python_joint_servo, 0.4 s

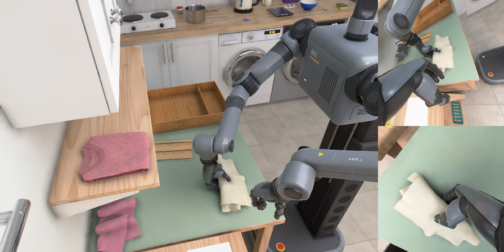R joints 53 7 -62 66 60 -92 61, 472 85 852, -75 -1 -66, 66 1 -75, 13, tips 17 32 123, 25 62 124, 6 62 124, -14 60 122. L joints 12 104 -34 135 96 -41 -27, 393 296 962, -10 19 -98, -43 88 21, 43, tips 17 -17 124, 26 -77 125, 6 -76 125, -13 -40 67. Torso joints 736. Base. Camera 681 720 1699, -9 -76 -64, -99 16 -5
right.servo_j([0.926, 0.117, -1.080, 1.156, 1.045, -1.599, 1.071])
right.gripper.move(0.013)
right.move_thumb(0.017, 0.032, 0.123)
right.move_index(0.025, 0.062, 0.124)
right.move_middle(0.006, 0.062, 0.124)
right.move_ring(-0.014, 0.060, 0.122)
left.servo_j([0.201, 1.810, -0.596, 2.361, 1.676, -0.721, -0.468])
left.gripper.move(0.043)
left.move_thumb(0.017, -0.017, 0.124)
left.move_index(0.026, -0.077, 0.125)
left.move_middle(0.006, -0.076, 0.125)
left.move_ring(-0.013, -0.040, 0.067)
torso.move(0.736)
base.move(0.000, 0.000, 0.000)

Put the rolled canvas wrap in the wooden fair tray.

right.servo_j([0.906, 0.180, -1.105, 1.301, 0.999, -1.588, 1.145])
right.gripper.move(0.000)
right.move_thumb(0.018, 0.040, 0.121)
right.move_index(0.025, 0.058, 0.123)
right.move_middle(0.006, 0.058, 0.123)
right.move_ring(-0.014, 0.056, 0.121)
left.servo_j([0.202, 1.813, -0.595, 2.363, 1.678, -0.720, -0.468])
